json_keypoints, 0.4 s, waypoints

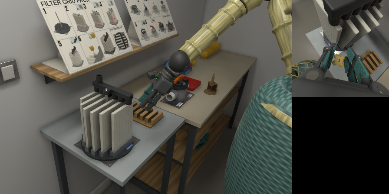R 572 138 212, 29 46 -84, 84 -54 0, 34. Camera -89 699 734, 66 -56 -49, -62 -78 6
{"arm": {"points": [536.7, 83.8, 312.5, 549.2, 153.1, 211.7, 594.7, 123.7, 211.7]}}

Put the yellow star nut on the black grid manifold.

{"arm": {"points": [571.6, 135.0, 439.6, 592.6, 201.3, 338.5, 632.0, 169.4, 338.5]}}
